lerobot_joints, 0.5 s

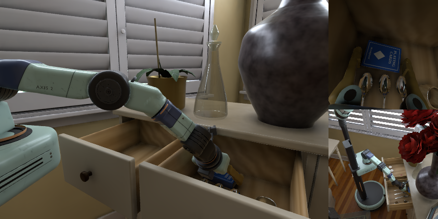R joints 71 87 45 70 32 -101, 329 -440 15, 64 -32 -70, -45 -89 0, 100. Torso joints 601. Camera -200 -379 330, 95 20 -23, 20 -98 0
{"j1.pos": 71.1, "j2.pos": 87.1, "j3.pos": 44.9, "j4.pos": 69.7, "j5.pos": 32.1, "j6.pos": -101.0, "grip.pos": 100, "t1.pos": 601.3}

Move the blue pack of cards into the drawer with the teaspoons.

{"j1.pos": 75.2, "j2.pos": 73.7, "j3.pos": 57.2, "j4.pos": 64.2, "j5.pos": 34.6, "j6.pos": -98.9, "grip.pos": 100, "t1.pos": 601.4}
